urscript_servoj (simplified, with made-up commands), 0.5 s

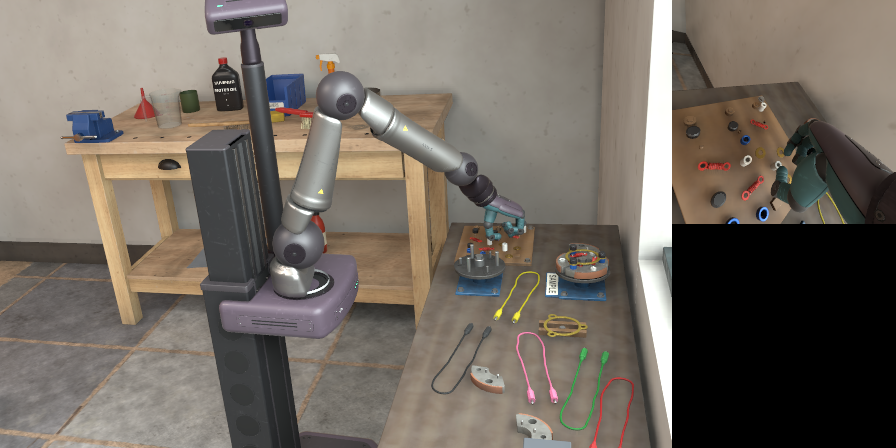R joints -11 21 23 110 -27 15 22, 486 267 36, 0 0 -100, 85 52 -1, 8, tips 18 30 106, 18 63 108, 7 43 74, -10 40 67, -22 39 60. Torso joints 570. Base. Camera 662 -1427 829, -31 87 -39, 95 29 -10
servoj([-0.1837, 0.3677, 0.4051, 1.9131, -0.4756, 0.2694, 0.3882])
rq_move(234)
set_thumb([0.018, 0.030, 0.106])
set_index([0.018, 0.063, 0.108])
set_middle([0.007, 0.043, 0.074])
set_ring([-0.010, 0.040, 0.067])
set_little([-0.022, 0.039, 0.060])
set_torso([0.570])
set_base([0.000, 0.000, 0.0000])

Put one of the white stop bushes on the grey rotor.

servoj([-0.2693, 0.4061, 0.3012, 1.9395, -0.5367, 0.1814, 0.4563])
rq_move(254)
set_thumb([0.018, 0.035, 0.106])
set_index([0.019, 0.058, 0.108])
set_middle([0.006, 0.043, 0.075])
set_little([-0.021, 0.039, 0.060])
set_base([0.000, 0.000, 0.0001])
